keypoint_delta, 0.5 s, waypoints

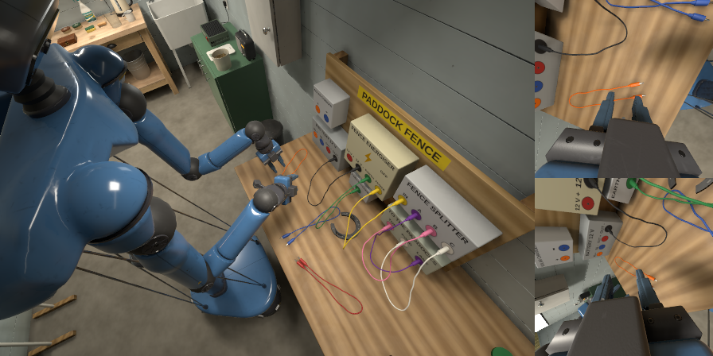R -19 790 492, 38 66 65, -12 73 -67, 42. L -82 860 627, 28 96 -9, -82 19 -53, 34. Base. Camera 1024, -13 83 55, 99 15 0

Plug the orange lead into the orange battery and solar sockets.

R430533483492503502409481552 L530556504435499508453512436 B500500500
